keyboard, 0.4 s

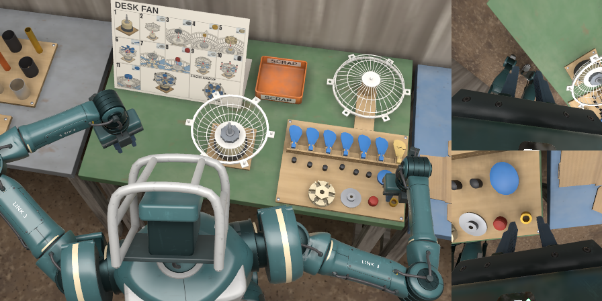R 428 1529 573, 1 100 1, 100 -1 -7, 37. L -314 1346 663, -1 100 1, 88 0 47, 29. Base. Camera 1574, -3 90 43, 100 4 0

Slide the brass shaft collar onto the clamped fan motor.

R> a1 f23
